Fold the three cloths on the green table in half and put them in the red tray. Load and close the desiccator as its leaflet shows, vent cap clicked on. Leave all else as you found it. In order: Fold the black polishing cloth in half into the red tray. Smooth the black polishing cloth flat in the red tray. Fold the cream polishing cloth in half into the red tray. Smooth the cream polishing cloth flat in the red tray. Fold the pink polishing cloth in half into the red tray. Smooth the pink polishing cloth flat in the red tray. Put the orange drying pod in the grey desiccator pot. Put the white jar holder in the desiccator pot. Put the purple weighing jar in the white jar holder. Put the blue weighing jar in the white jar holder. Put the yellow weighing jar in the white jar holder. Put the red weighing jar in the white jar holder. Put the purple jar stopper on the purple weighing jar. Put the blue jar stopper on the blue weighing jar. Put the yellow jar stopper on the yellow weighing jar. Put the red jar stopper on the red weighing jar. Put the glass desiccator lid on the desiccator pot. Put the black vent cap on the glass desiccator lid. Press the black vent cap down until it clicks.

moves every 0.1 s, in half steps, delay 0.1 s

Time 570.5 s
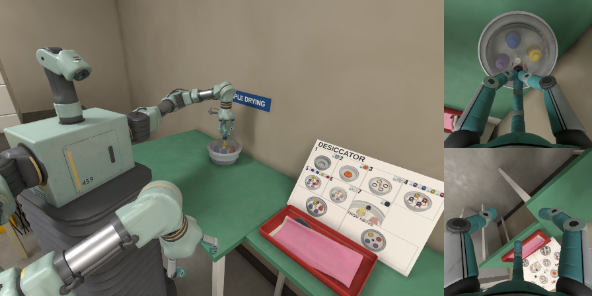C526 R485622345518592535544461581081t500452647i541524647m458524647e418583285 L509616530501600500482500598000t500508647i507497647m494497647e440574542

L497500499
L497506499m505503497
L497512499
L497518499t500491495i489506493m511506493
L498522501t500483490i479512484m522512484
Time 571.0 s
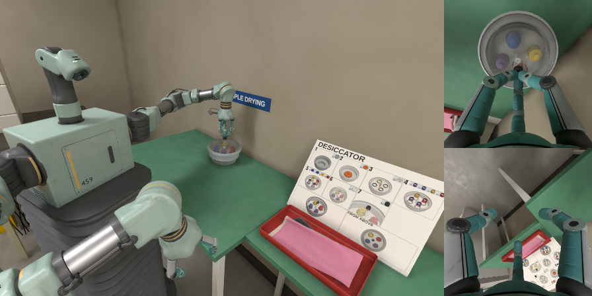C526 R485622345519592535544461581081t500452647i541524647m458524647e418583285 L508616530501600500481500598000t500508647i507497647m494497647e440574542

L498524501t500476484i471516475m530517474
L498524501t500477485i472516476m529516475
L498526501m528516476
L498526501t500478486i472515477m529516476
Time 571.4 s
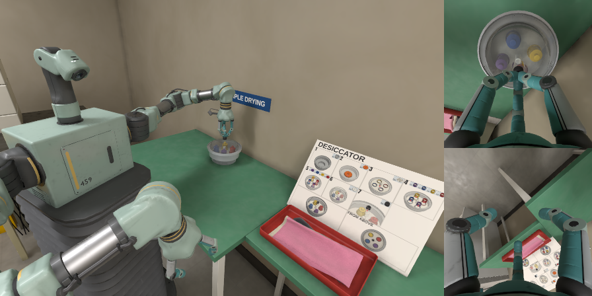C526 R485622345519592535544460580081t500452647i541524647m458524647e418583285 L508617530502600500481500598000t500507645i505498646m495498646e440574542

hold
L498528501
hold
hold
L498530501
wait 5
L499510503499500503500
